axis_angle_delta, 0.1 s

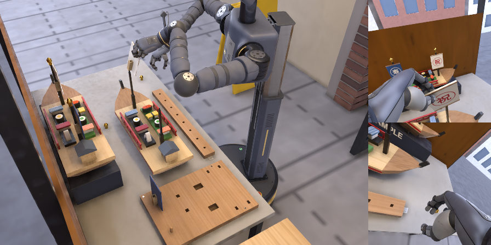R 430 -300 113, 0 0 -100, 100 0 0, 30, tips 15 24 124, 24 69 125, 6 70 125, -10 40 66, -21 39 60. L 543 0 393, 42 -37 -83, -88 -39 -27, 0, tips 14 -40 124, 23 -54 125, 5 -54 125, -10 -43 56, -22 -41 51. Base. Camera 532 1384 1205, -10 -73 -67, -99 15 -1

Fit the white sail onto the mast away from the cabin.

right position: 0.0 0.0 0.0; gripper: 3.1; thumb: 0.0 0.0 0.0; index: 0.0 0.0 0.0; middle: 0.0 0.0 0.0; ring: -0.1 0.0 0.0; little: 0.0 0.0 0.1
left position: -0.1 -0.1 -0.3; rotation: -0.41 -0.91 0.06 0.6; thumb: 0.2 -2.0 -0.8; index: -0.2 1.0 -0.4; middle: 0.0 1.0 -0.5; ring: 0.0 0.0 0.0; little: 0.0 0.0 0.0
base: 0.0 0.0 0.0
